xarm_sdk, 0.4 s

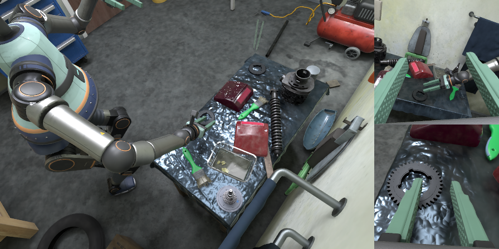R 560 -300 40, 71 41 -57, 50 -86 1, 38. L 442 82 443, 41 -91 -7, -83 -41 39, 80. Camera 330 -799 905, 13 52 -85, 90 -42 -12
right.set_servo_cartesian([559.7, -299.5, 39.6, 179.1, -55.3, 30.9])
right.set_gripper_position(408)
left.set_servo_cartesian([441.6, 82.1, 442.9, 100.2, -66.8, 15.0])
left.set_gripper_position(850)

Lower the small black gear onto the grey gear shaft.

right.set_servo_cartesian([578.5, -287.6, 20.7, 179.0, -55.3, 30.9])
left.set_servo_cartesian([441.6, 82.2, 442.8, 100.2, -66.8, 15.0])
